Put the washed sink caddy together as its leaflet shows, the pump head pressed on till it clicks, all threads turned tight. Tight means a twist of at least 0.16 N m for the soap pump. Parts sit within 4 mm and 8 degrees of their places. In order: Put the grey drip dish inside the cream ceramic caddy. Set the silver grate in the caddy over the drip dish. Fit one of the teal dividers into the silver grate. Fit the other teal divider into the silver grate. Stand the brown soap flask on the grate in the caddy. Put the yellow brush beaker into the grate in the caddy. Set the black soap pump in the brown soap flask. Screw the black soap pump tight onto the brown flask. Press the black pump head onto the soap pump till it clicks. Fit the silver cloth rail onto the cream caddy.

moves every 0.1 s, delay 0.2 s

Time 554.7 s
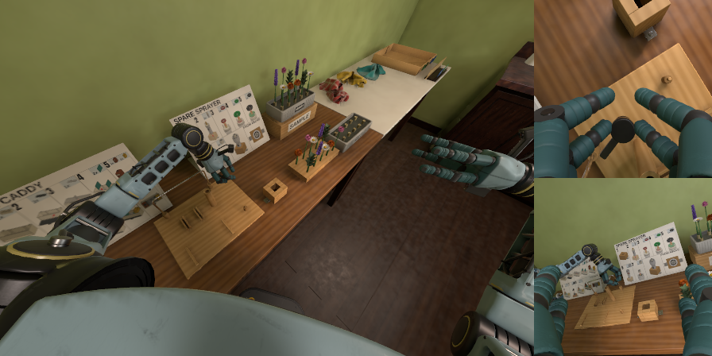C553 R589571317416507554552541575112t519434631i519566631m481566631r481434631e599607232 L462636352536593510525501403012t518516629i519487628m481482631r481518631e402595281

L466486485499479500500t500487493i500519488m500536478r500464478
L466487485500480500500t500494497i500509495m500529485r500471485
L466488486500481500500t500500501i500501500m500520491r500480491
L467488486500481500500t500507503i500492504m500511496r500489496
L467488486500481500500t500511504i500484506m500502499r500498499
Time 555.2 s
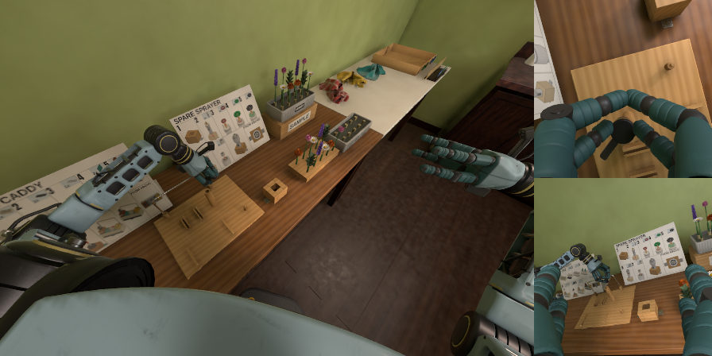C553 R589571317416507554552541575112t519434631i519566631m481566631r481434631e599607232 L448631346532593520552500414000t518509626i519497624m481483630r481517630e391589270

L467488486499480500500r500497499
L467489486499480500500t500499500i500499501m500512496r500488496
L467489486500480501500t500487495i500517492m500525489r500475489
L466490486500480501500t500477488i500531481m500537478r500463478
L466490486500480501500t500481489i500528481m500538476r500462476
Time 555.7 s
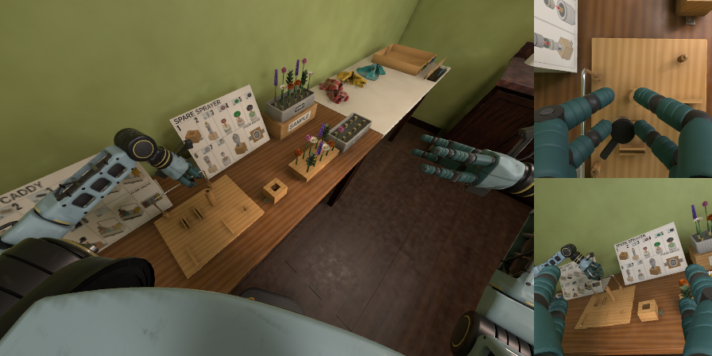C553 R589571317416507554552541575112t519434631i519566631m481566631r481434631e599607233 L435626342526593527573500432007t518513629i519490627m481483630r481518630e387586259

L465491486499480501500t500491495i500514491m500533481r500467481
L466491486499480500500t500498499i500505498m500525488r500476488
L466491486499480501500t500504502i500496502m500516494r500485494
L466491485500480501500t500510504i500487505m500506498r500494498
L466492485500480501500t500511504i500485506m500502499r500498499
